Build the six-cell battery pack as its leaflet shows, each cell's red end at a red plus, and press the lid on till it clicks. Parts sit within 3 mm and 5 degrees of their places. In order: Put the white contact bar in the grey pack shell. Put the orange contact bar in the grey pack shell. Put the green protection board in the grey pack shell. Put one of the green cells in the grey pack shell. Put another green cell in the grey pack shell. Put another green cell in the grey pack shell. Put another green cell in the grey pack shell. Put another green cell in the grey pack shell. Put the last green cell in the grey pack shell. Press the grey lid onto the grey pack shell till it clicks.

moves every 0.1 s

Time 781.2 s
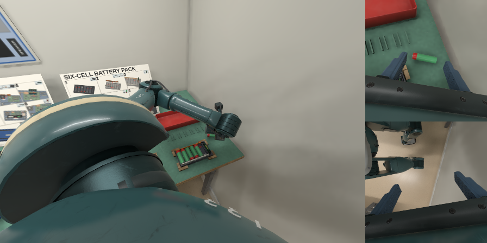C543 R563568232487599512568500573110e574476161 L540607349509577563599500486075e469560351 E553542

hold
hold
hold
L500500501
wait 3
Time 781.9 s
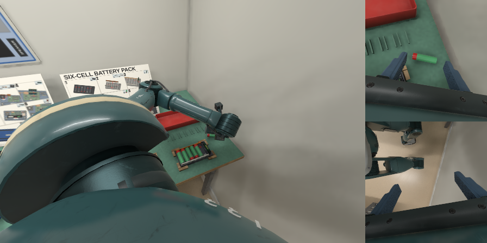C543 R562568232487598512568500573110e574476161 L540607350509577563599500486075e469560351 E553542

L501504504
L501509507
L502515511
L502517512500499501500
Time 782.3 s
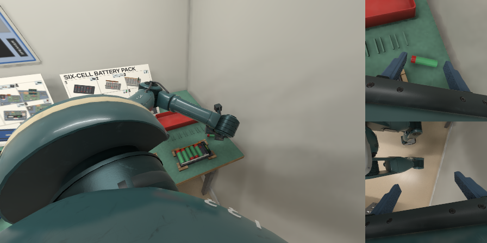C543 R562568232487598512568500573110e574476161 L540612353509577563599500487075e468560351 E553542

L501517510
L501514506500500500500
L501510503
L500506501
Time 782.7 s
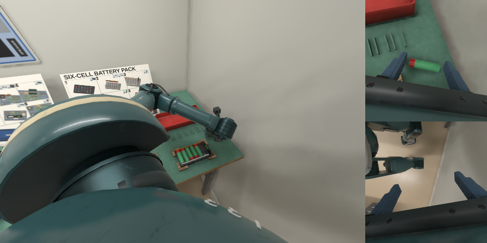C543 R563568232487598512568500573110e574476161 L541617356508577563599500487075e468562351 E553542

L500503500
L500501500500500500478
hold
hold
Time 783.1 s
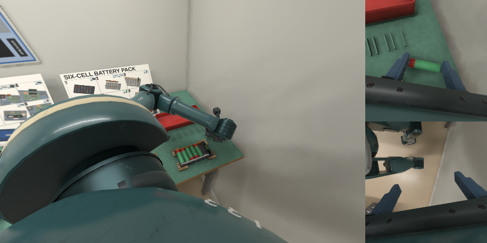C543 R562568232487598512568500573110e574476161 L541617356508577563599500487066e468563351 E553542

hold
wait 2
L500496500
L500490500
L500482500500501500500
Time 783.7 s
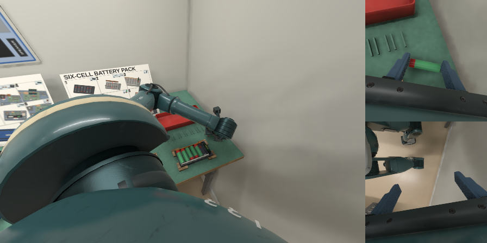C543 R562568232487599512568500573110e574476161 L540616356508577563599500487064e468562351 E553542

L499476498499503500500
L496474493498509500500
L493478488496517501500
L488485481493527502500
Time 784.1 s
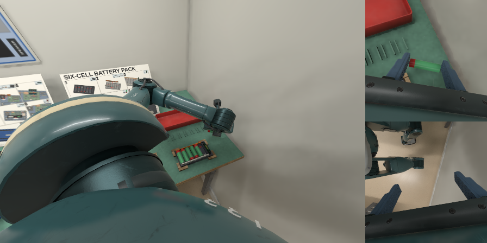C543 R562568232487598512568500573110e574476161 L539606353516579559597500474064e462557352 E553542

L484491474491535504500
L481494470491539505500
L481495469492540506500
L481498471493537506500
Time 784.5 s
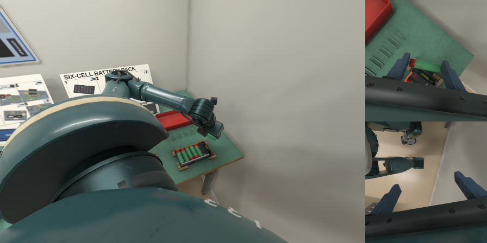C543 R563568232487598512568500573110e574476161 L532603341535587536570501428064e442549348 E553542

L483502475494533506500
L487508482496524505500
L492512489498515504500
L496512494499507502500
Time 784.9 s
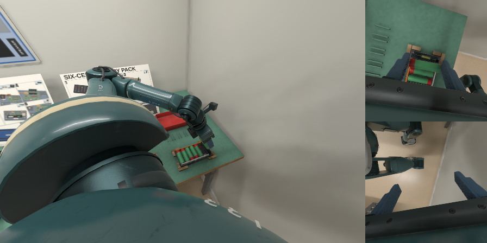C543 R562568232487598512568500573110e574476161 L526606333538591517540501408064e434546345 E553542

L498509498
L499505500
hold
hold
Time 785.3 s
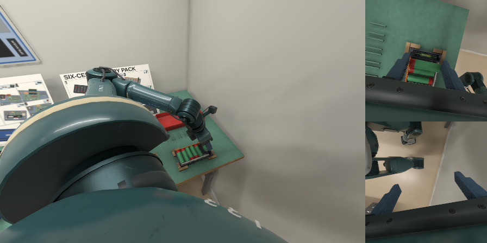C543 R562568232487598512568500573110e574476161 L526608333538591516538500407064e434546345 E553542

hold
L501501500
L501503500
L500505500
L500505500500500499500
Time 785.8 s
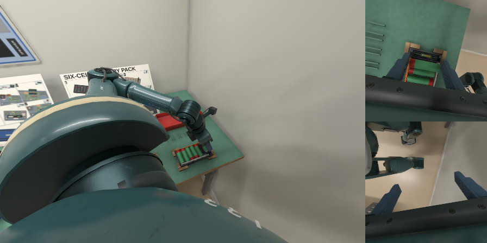C543 R562568232487599512568500573110e574476161 L526610333538591516538500408064e434546345 E553542

L500505500
L500506500
L500506500
L500506500
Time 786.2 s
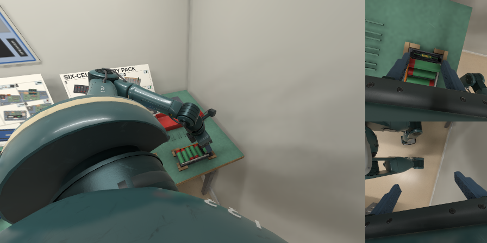C543 R562568232487599512568500573110e574476161 L526612333539591516538500408064e434547345 E553542

L500506500
L500506500
L500506501
L500506500
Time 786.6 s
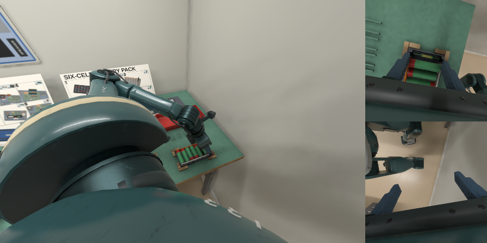C543 R562568232487599512568500573110e574476161 L526615333539591516538500408064e435548345 E553542

L500505500
L500503500
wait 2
L500500500
hold
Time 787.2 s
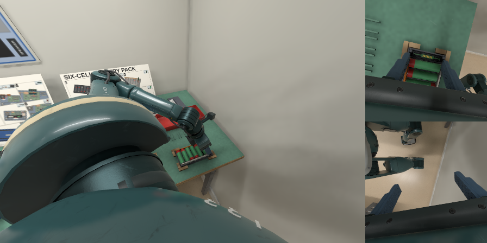C543 R562568232487598512568500573110e574476161 L526616333539591516538500408064e435548345 E553542

L500500500500500500514
L500500500500500500510
hold
hold
hold
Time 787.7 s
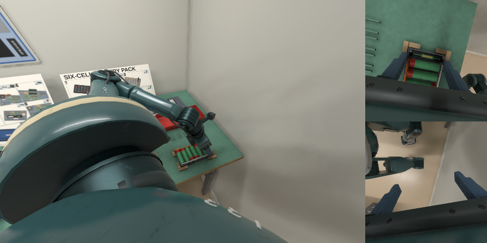C543 R562568232487598512568500573110e574476161 L526616333539591516538500408074e435548345 E553542

L500497500
L500492500
L499485504
L497480510499500500529
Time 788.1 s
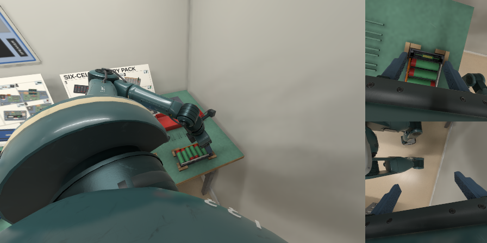C543 R562568232487598512568500573110e574476161 L526612334539591516538500407075e434547345 E553542

L492481522499499501500
L487483535499499502500
L482488547499499503500
L479491556499498503500
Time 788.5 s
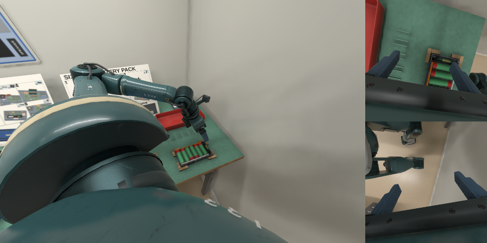C543 R562568232487598512568500573110e574476161 L520605349535592515539500408103e427542341 E553542

L478493560499498503500
L478493561499499503500
L477494560499499503500
L477494559499498503500
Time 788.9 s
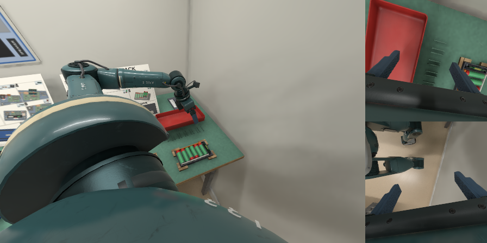C543 R562568232487598512568500573110e574476161 L511603371532594513541499409103e424540339 E553542

L478494557500498503500
L480495554500499503500
L481498550
L481499547
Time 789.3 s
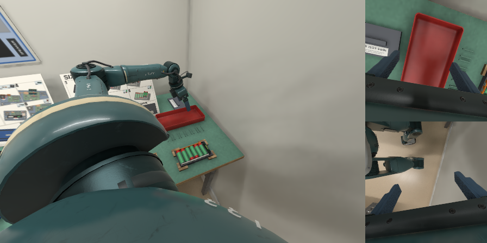C543 R562568232487598512568500573110e574476161 L502601396528595512542499409103e428542341 E553542

L482500544
L483500543e516504510
L483500543e519503511
L483500543e523504511
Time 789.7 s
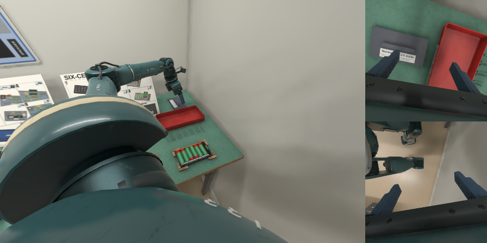C543 R563569232487598512568500573110e574476162 L495601412528595512542499409103e435544345 E553542

L484500540e526505511
L485500536
L489500526
L493501517
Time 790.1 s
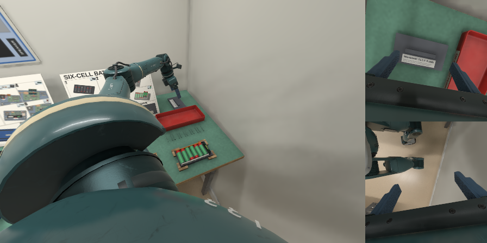C543 R562568232487598512568500573110e574476161 L489601427529595512542499409103e446546350 E553542

L497500509
hold
hold
hold
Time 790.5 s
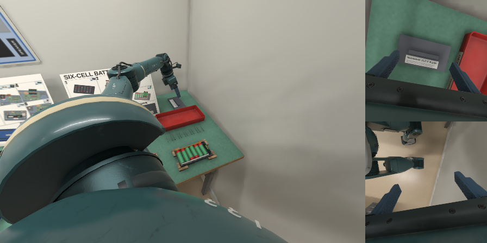C543 R562568232487598512568500573110e574476161 L488601429528595513542499409103e449546351 E553542

L500505500
L500511501
L502520502501500501500
L502526502
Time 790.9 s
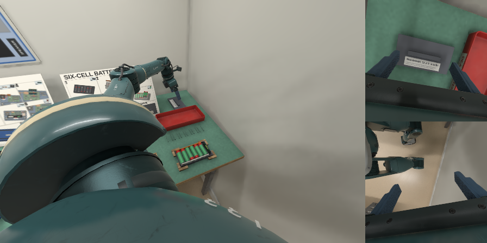C543 R562568232487598512568500573110e574476161 L489607429528595513542500409103e450547351 E553542

L502528502
L502527502500501500500
L502521502
L502515501
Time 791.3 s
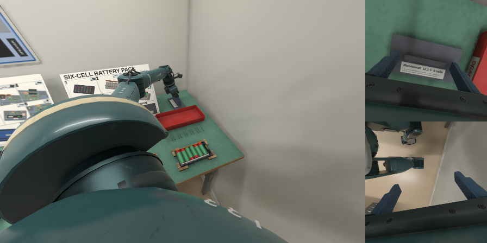C543 R562568232487599512568500573110e574476161 L490617430528595513542500409103e454552351 E553542

L502508501
L501505500
hold
L500500500500500500472
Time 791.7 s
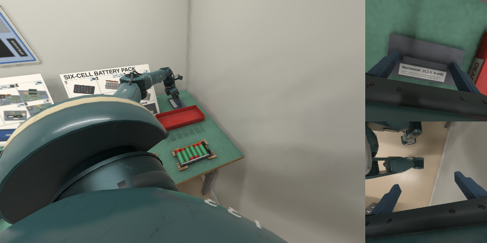C543 R562568232487598512568500573110e574476161 L490619430528595513542500409102e455553351 E553542

hold
hold
hold
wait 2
L500496500
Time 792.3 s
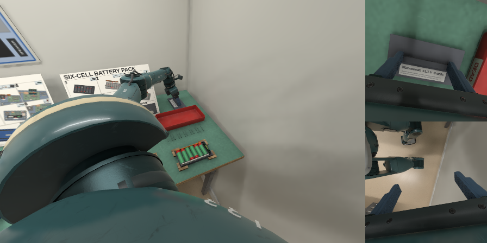C543 R562568232487598512568500573110e574476161 L490618430528595513542500409089e456553351 E553542

L500489500
L500479500
L500470500
L501466498
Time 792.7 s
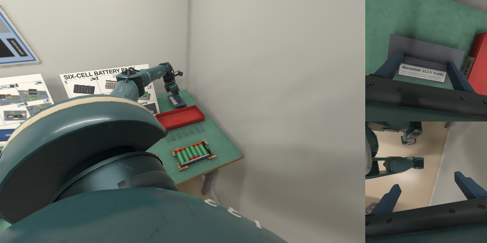C543 R563568232487599512568500573110e574476161 L490612430528595513542500409089e453550351 E553542

L503466494
L507473484
L511482473
L515491462
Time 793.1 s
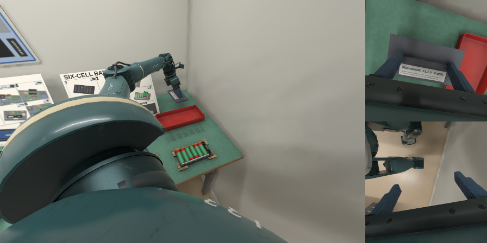C543 R562568232487599512568500573110e574476161 L493599424527595514542501409089e444545349 E553542

L519497454
L520500451
L520501450
L520501450499497499500
